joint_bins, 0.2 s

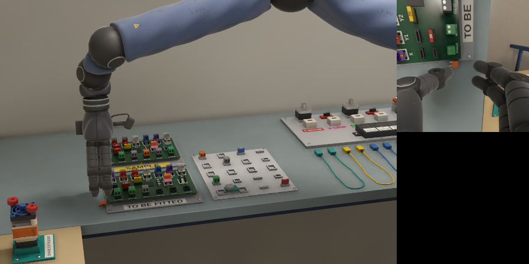R joints 112 -7 -130 56 -57 50 32, 927 173 59, -12 14 -98, -61 77 18, 34, tips 0 -29 177, 15 27 178, -15 28 178. Torso joints 525. Base. Camera 5 1235 774, 48 -78 -39, -85 -52 -1

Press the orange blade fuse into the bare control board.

128 128 129 128 127 127 127 56 128 128 128 128 128 128 128 128 128 128 128 128 128
